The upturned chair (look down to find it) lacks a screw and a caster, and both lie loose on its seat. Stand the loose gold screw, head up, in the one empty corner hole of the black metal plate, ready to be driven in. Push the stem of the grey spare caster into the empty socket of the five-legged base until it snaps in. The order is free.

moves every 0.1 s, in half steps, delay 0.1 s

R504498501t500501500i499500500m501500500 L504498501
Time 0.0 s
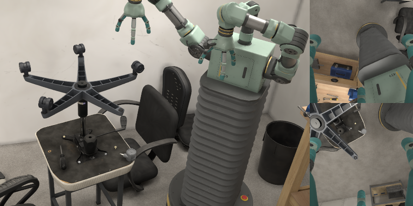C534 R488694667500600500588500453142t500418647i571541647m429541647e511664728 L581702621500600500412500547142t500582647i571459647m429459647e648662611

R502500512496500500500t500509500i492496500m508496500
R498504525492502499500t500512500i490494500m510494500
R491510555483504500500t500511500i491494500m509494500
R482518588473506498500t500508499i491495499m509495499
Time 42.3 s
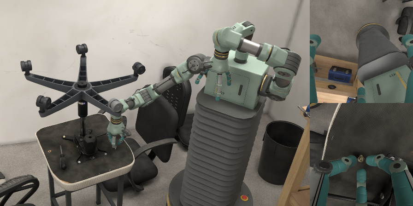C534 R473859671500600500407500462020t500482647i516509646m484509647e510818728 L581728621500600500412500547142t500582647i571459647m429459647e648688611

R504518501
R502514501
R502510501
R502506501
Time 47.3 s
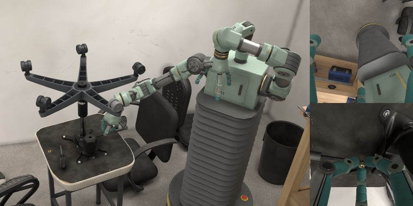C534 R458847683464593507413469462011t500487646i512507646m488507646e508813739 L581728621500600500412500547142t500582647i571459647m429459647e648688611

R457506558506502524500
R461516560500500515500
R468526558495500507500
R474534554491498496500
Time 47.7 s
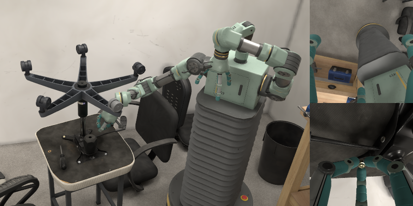C534 R450849692455589508416461462011t500487646i512507646m488507646e510813748 L581728621500600500412500547142t500582647i571459647m429459647e648688611

R478534549489498489500
R477530542490498483500
R472522536492498477500
R468514530493500474500
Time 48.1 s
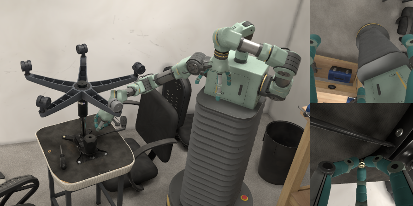C534 R446855700463593502413466463011t500487646i512507646m488507646e511811753 L581728621500600500412500547142t500582647i571459647m429459647e648688611

R466508525496500473500
R463506522499500471500
R463506522499498471500
R463504522499498471500
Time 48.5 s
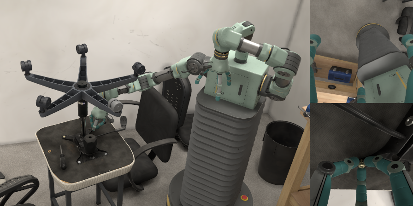C534 R440858703479598501409480464011t500487646i512507646m488507646e506806750 L581728621500600500412500547142t500582647i571459647m429459647e648688611

R465504523499500471500
R468504521500500474500
R470502520501500477500
R479502515501500481500
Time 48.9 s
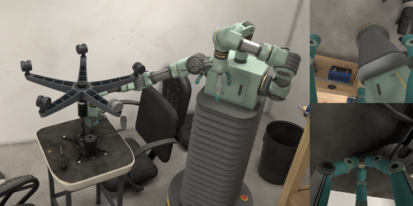C534 R435859707494600500407495463011t500487646i512507646m488507646e500801742 L581728621500600500412500547142t500582647i571459647m429459647e648688611

R487500510499500487500
hold
R500496504
hold
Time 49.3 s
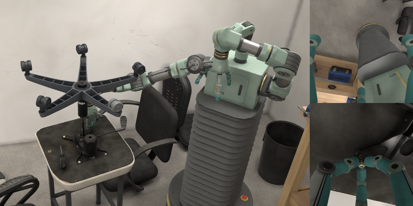C534 R433860708500600500407500463011t500487646i512507646m488507646e497799737 L581728621500600500412500547142t500582647i571459647m429459647e648688611

hold
hold
hold
R504498500501496503500i499500500m503500499
R507500499501492507500
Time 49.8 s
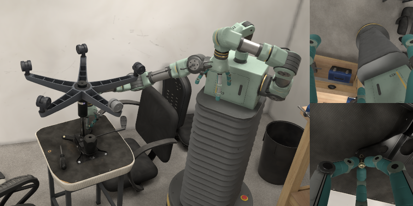C534 R433860708500600500407500463011t500487646i512507646m488507646e497799737 L581728621500600500412500547142t500582647i571459647m429459647e648688611

R507504499503490510500
R507506499503488510500i498499499m502499499
R506508500501490509500m501499499
R504508500501492507500
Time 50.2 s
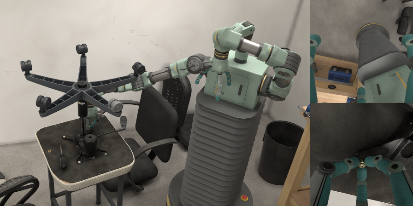C534 R433861708496600501409496458011t500487646i513508646m489508646e498800740 L581728621500600500412500547142t500582647i571459647m429459647e648688611

R504506500500494504500
R504502500
R504500500
hold
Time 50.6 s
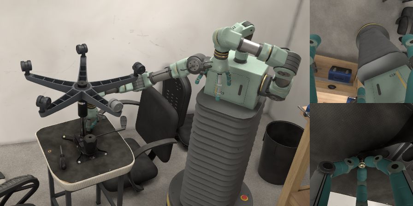C534 R433862708493600501411494455011t500487646i512508646m489508646e500802741 L581728621500600500412500547142t500582647i571459647m429459647e648688611

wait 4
R504498501
hold
R504500501
hold
R502500501
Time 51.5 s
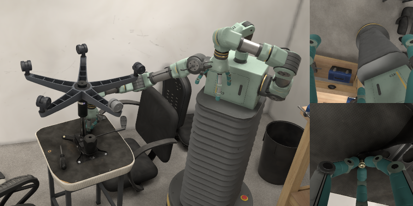C534 R433863708493600501411494455011t500487646i512508646m489508646e500802741 L581728621500600500412500547142t500582647i571459647m429459647e648688611

hold
R502498501
R504498501
hold
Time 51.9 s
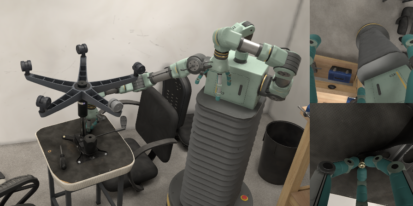C534 R433863708493600501411494455011t500487646i512508646m489508646e500802740 L581728621500600500412500547142t500582647i571459647m429459647e648688611

hold
hold
Ri499499500m501499500
Rt500501500
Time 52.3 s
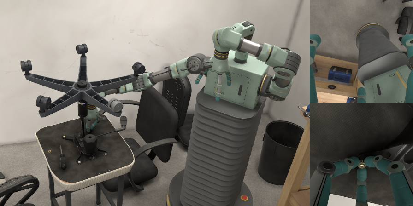C534 R433864708493600501411494455011t500487646i512508646m489508646e500802741 L581728621500600500412500547142t500582647i571459647m429459647e648688611

Rt500499500i501500500m499500500
hold
hold
hold
